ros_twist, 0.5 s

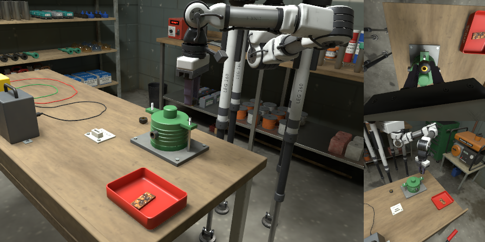R 667 -142 182, 0 0 -100, 99 -11 0, 29. Base. Camera 1417 101 455, -86 -31 -40, -36 93 5

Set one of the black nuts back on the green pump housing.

twist: {linear: {x: 0.000, y: 0.000, z: -0.053}, angular: {x: 0.00, y: 0.00, z: 0.00}}
gripper: {position: 0.019}
cmd_vel: {linear: {x: 0.000, y: 0.000}, angular: {z: 0.000}}
